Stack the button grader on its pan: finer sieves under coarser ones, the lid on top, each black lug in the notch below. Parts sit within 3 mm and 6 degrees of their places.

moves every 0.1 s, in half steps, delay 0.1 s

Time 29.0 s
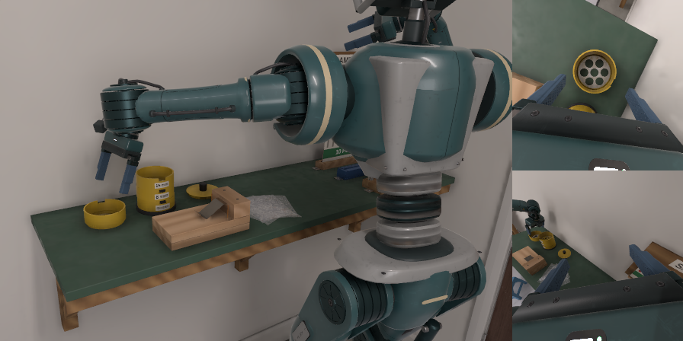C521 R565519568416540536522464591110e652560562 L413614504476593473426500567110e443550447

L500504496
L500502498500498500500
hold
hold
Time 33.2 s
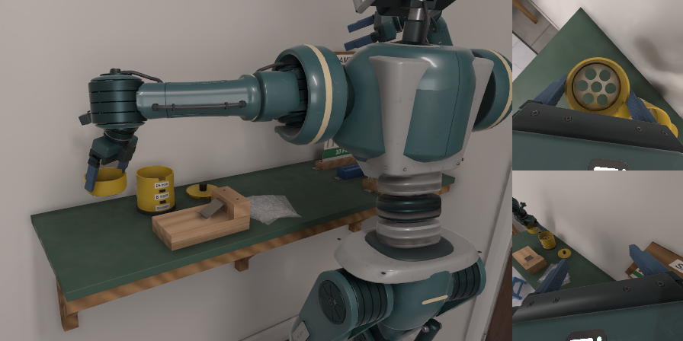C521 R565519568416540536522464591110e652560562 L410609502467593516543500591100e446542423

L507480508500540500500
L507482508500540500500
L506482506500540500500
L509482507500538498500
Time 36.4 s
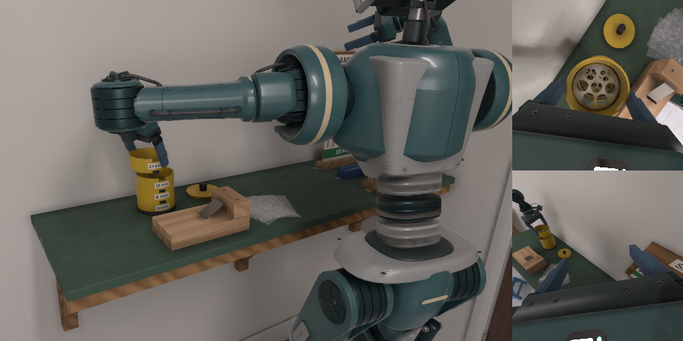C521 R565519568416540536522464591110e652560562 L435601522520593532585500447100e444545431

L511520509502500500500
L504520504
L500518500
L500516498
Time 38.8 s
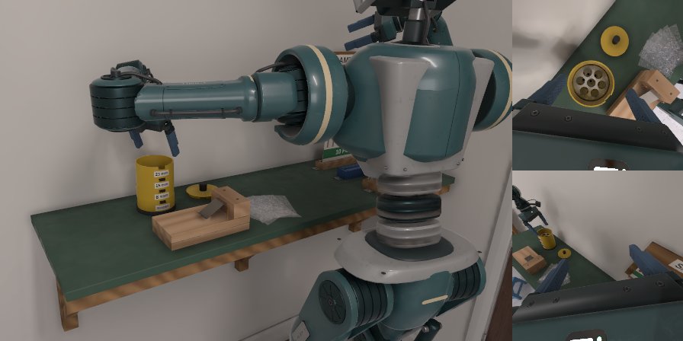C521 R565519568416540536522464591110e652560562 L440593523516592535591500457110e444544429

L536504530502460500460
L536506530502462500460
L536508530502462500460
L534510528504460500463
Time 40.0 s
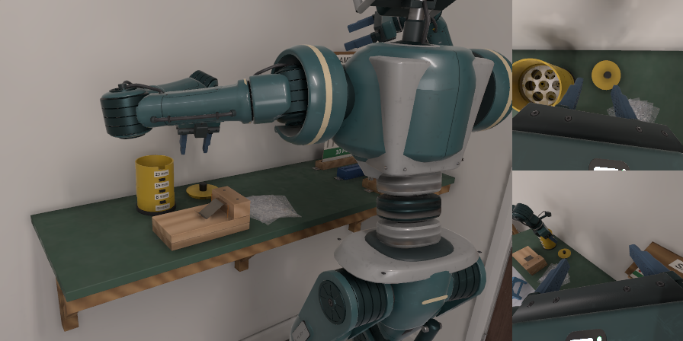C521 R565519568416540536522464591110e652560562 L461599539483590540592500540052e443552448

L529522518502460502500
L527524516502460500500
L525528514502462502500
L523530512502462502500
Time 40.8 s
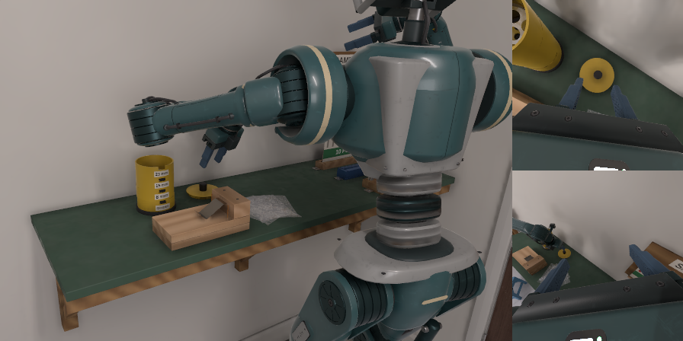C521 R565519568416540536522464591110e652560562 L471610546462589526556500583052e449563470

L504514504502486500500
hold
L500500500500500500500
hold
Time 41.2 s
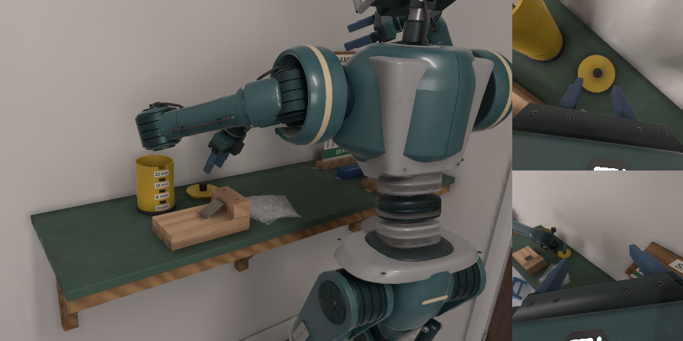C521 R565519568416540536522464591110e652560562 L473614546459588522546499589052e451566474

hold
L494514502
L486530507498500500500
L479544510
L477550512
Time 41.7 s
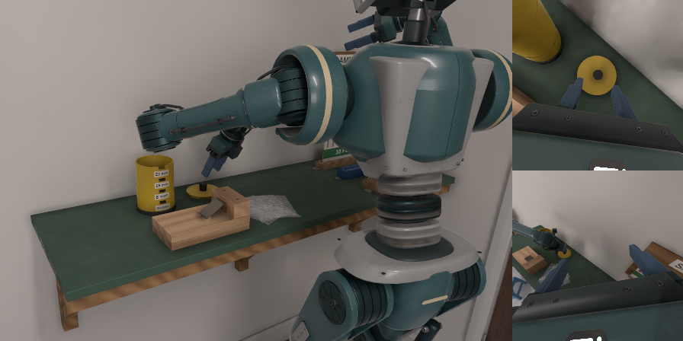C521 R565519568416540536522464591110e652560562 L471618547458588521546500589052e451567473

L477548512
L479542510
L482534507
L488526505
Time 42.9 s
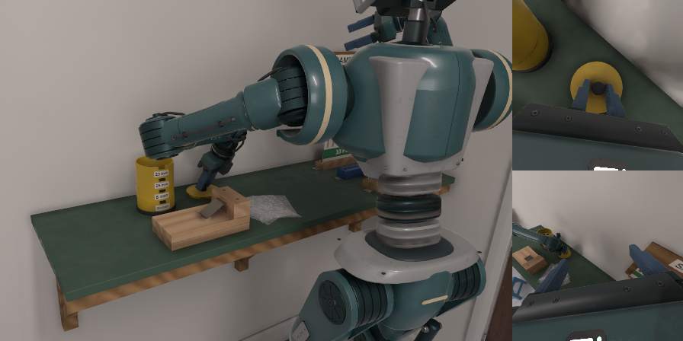C521 R565519568416540536522464591110e652560562 L465630550458588521546500589024e453571473

hold
L500498500
L500480500500506500500
L500454502500514500500
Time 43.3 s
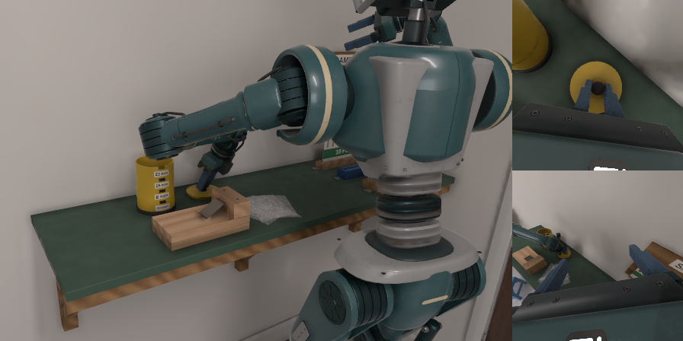C521 R565519568416540536522464591110e652560562 L465630550459589521546500589022e453571473

L498424502500522500500e479458485
L498408500500530500500
L491404493500536500500
L487410483500538500500
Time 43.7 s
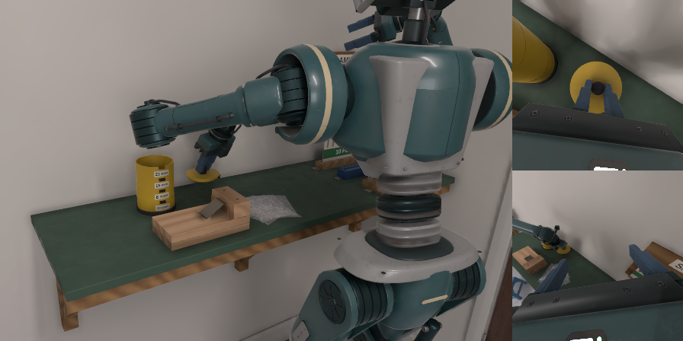C521 R565519568416540536522464591110e652560562 L465614550463588528561500579022e449564470

L480420473500536500500
L477426466500536500500
L473434458500538498500
L468444450500538498500
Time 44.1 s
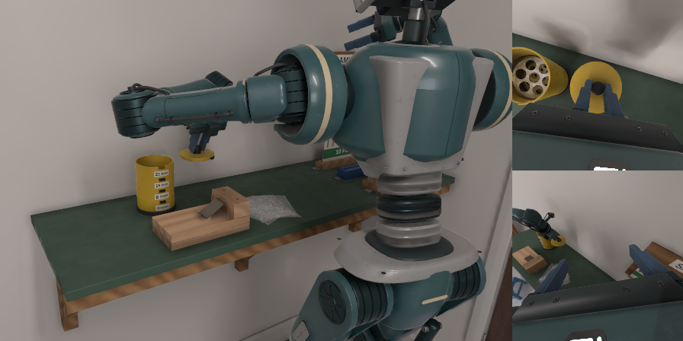C521 R565519568416540536522464591110e652560562 L461597544472588537580500560022e444555458

L464454444500538500500
L464464438500538500500
L461474435500538500500
L461484431500536500500
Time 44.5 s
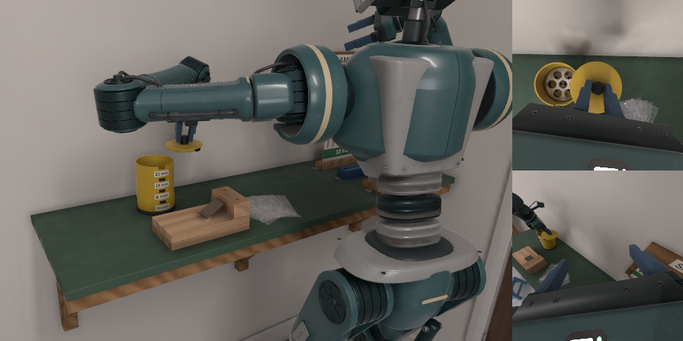C521 R565519568416540536522464591110e652560562 L453588532483588544593500536022e443547439

L461496429500536500500
L463506428500536500500
L470514440500530500500
L481516457500524500500
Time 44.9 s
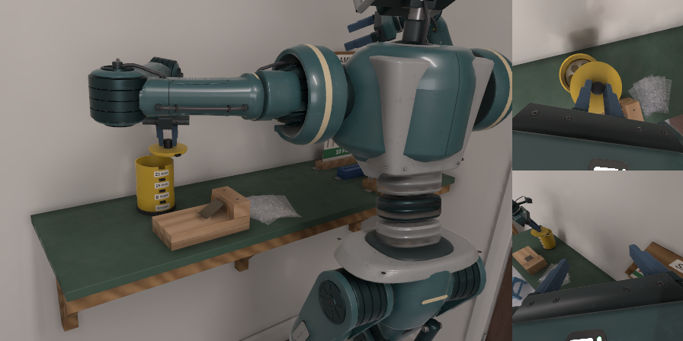C521 R565519568416540536522464591110e652560562 L446588518495588547599500511022e448539419

L490512477498514500500
hold
hold
hold
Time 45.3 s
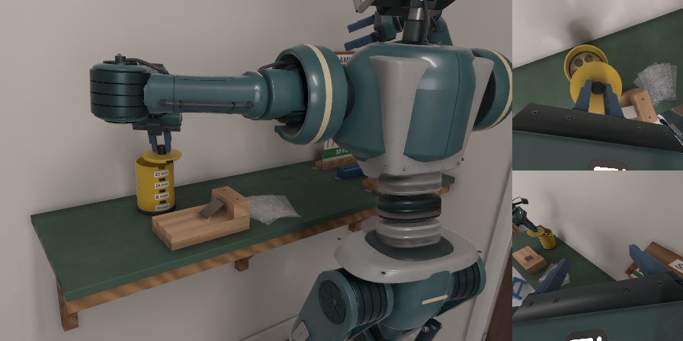C521 R565519568416540536522464591110e652560562 L444590513499589546600500502022e450536413

L489502515
L478506530502500500500
L469510542
L467514542
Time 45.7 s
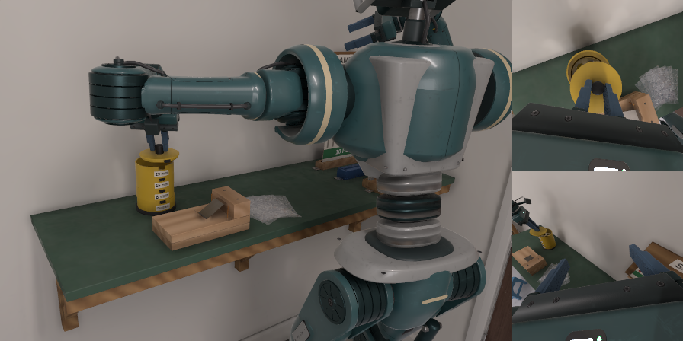C521 R565519568416540536522464591110e652560562 L441591517499588547600500502022e449538416

L476518532
L487522517502500502500
L494520506
L498518502
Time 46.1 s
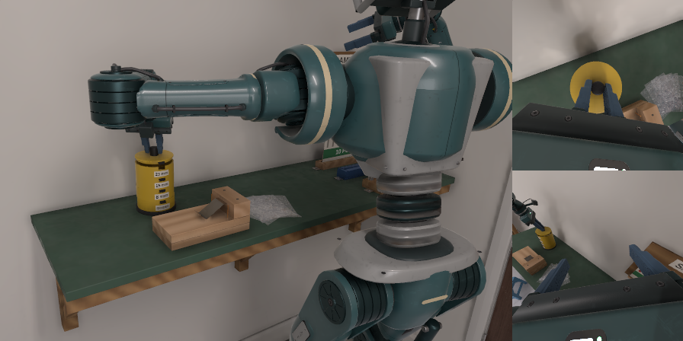C521 R565519568416540536522464591110e652560562 L436595523498588547600500502022e446541423

L500518500
L500516500
L500510498
hold
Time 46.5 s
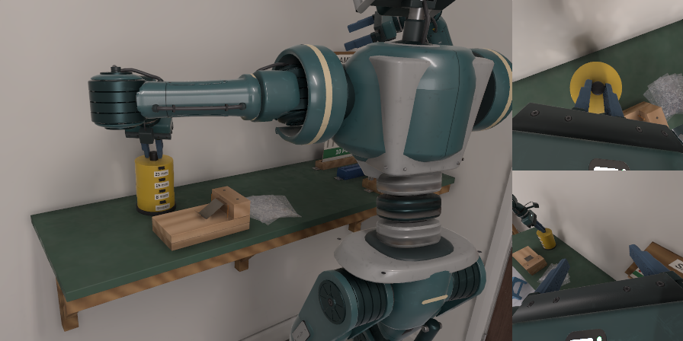C521 R565519568416540536522464591110e652560562 L436598523498588548600501502022e446541423

hold
L500500500500500500500
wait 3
L500500500500500500522
hold
hold
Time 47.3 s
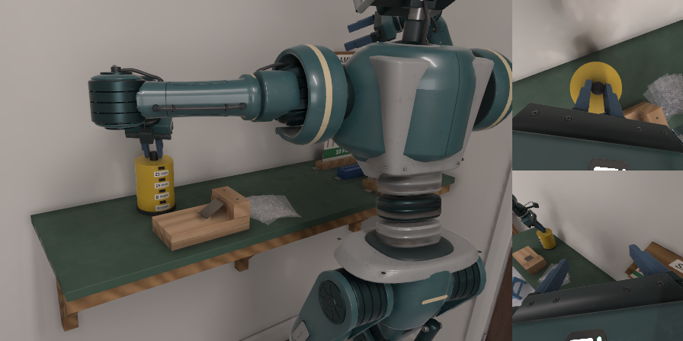C521 R565519568416540536522464591110e652560562 L436598523498588548600501502026e446541423

hold
hold
hold
L500494494500500500540
L501474482498500498540
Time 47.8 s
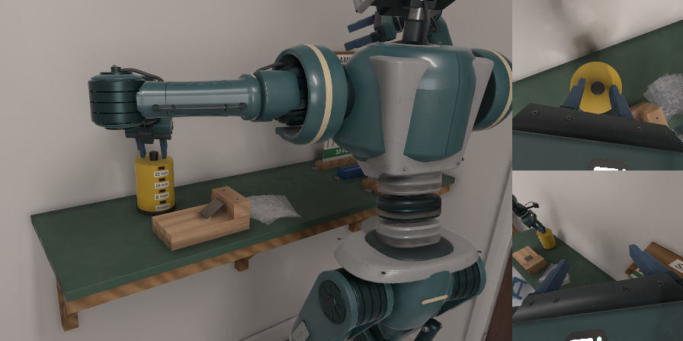C521 R565519568416540536522464591110e652560562 L436598523498588548600501502044e446541423

L506452470498496498540
L519438461500488500540
L531434458500478500540
L539440459500468500537
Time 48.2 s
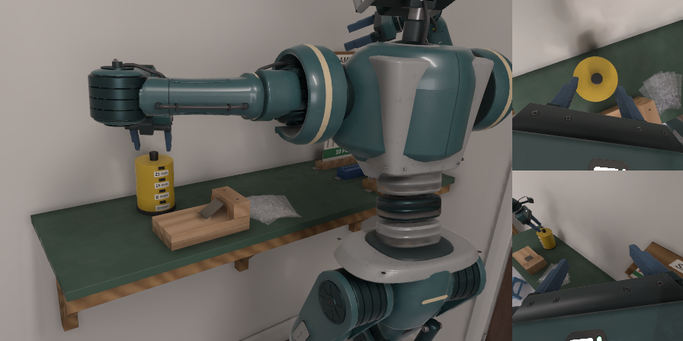C521 R565519568416540536522464591110e652560562 L438590518497588547600500506073e448538417

L543450461498462500500
L545456461498462498500
L543464461500464498500
L536476467500472498500
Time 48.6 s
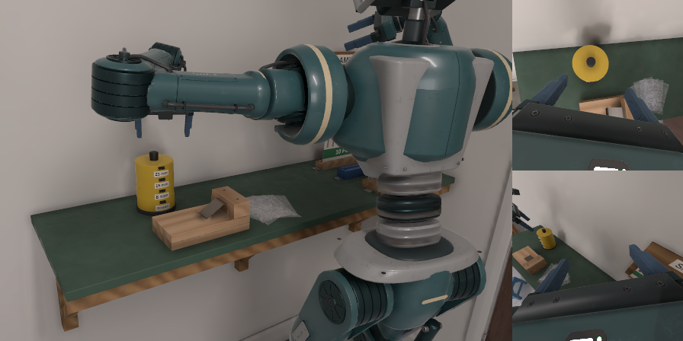C521 R565519568416540536522464591110e652560562 L447578509485588545595500531109e452534410

L524488476498482500500
L511496489498492500500
L502500496
hold
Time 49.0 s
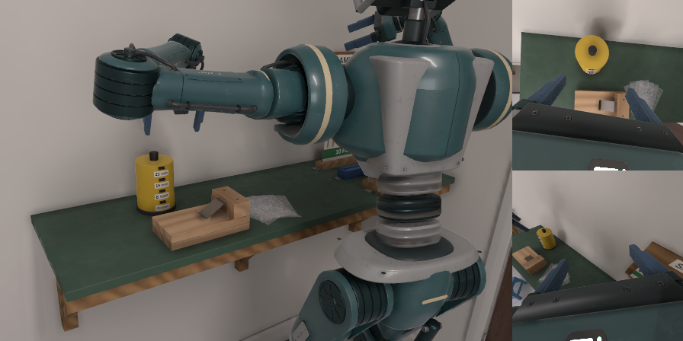C521 R565519568416540536522464591110e652560562 L452575504479588542590500544110e454532407

L500500500
hold
hold
hold
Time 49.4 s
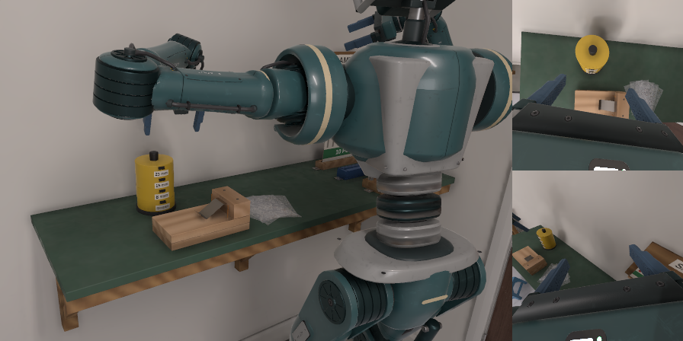C521 R565519568416540536522464591110e652560562 L452575504479588542590500544110e454532407

hold
hold
hold
hold
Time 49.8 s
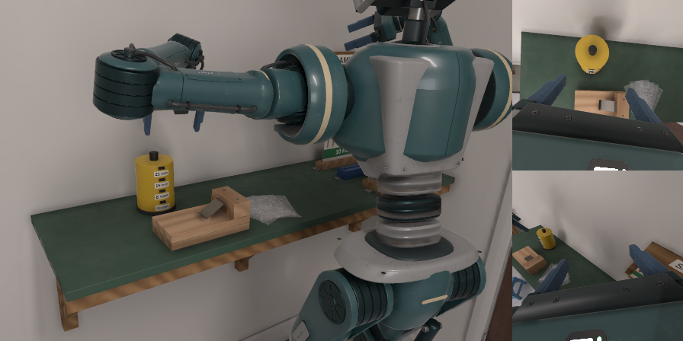C521 R565519568416540536522464591110e652560562 L452575504479588542590500544110e454532407

hold
hold
hold
hold
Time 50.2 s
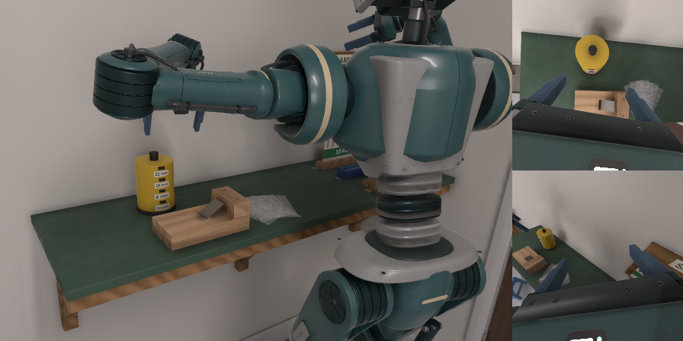C521 R565519568416540536522464591110e652560562 L452575504479588542590500544110e454532407

done
